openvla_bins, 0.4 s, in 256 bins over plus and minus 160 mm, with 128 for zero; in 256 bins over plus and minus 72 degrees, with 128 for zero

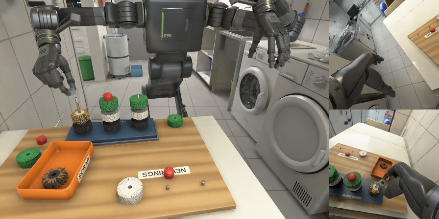R -287 -61 576, 33 83 45, -3 49 -87, 10, tips 15 28 124, 15 63 125, 7 44 64, -10 42 56, -22 41 51. L 315 -165 621, -1 87 50, -20 -49 85, 96, tips 15 12 123, 21 -106 124, 4 -106 125, -13 -107 122, -28 -104 102. Base. Camera 421, 1 -87 -49

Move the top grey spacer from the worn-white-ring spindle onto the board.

75 152 161 128 128 128 0 128 128 128 128 128 128 128 128 128 128 128 128 128 128 128 127 127 128 128 128 128 255 128 128 128 128 128 128 128 128 128 128 128 128 128 128 128 128 128 128
